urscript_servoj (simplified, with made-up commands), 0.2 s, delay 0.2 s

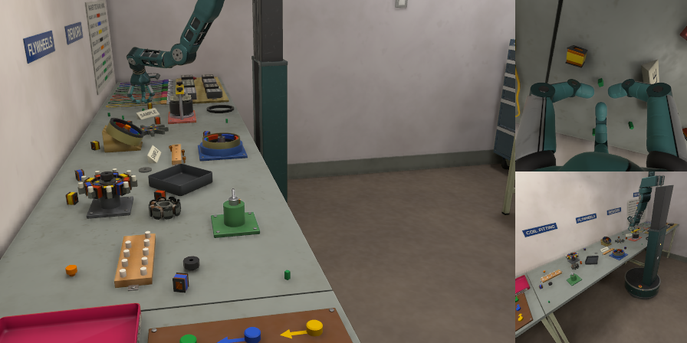R joints 37 28 66 -35 -73 -117, 438 -340 825, 0 0 -100, 10 100 0, 24, tips 0 -20 137, 18 10 137, -17 10 136. Torso joints 727. Base. Camera 301 2089 1321, -16 -93 -34, -98 18 -2
servoj([0.6390, 0.4847, 1.1449, -0.6099, -1.2809, -2.0364])
rq_move(214)
set_thumb([0.000, -0.020, 0.137])
set_index([0.018, 0.010, 0.137])
set_middle([-0.017, 0.010, 0.136])
set_torso([0.727])
set_base([0.000, 0.000, 0.0000])

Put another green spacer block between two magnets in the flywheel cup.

servoj([0.6491, 0.4644, 1.1652, -0.5623, -1.2097, -2.1657])
rq_move(213)
set_index([0.017, 0.010, 0.137])
set_middle([-0.018, 0.010, 0.137])
set_base([0.000, 0.000, 0.0003])
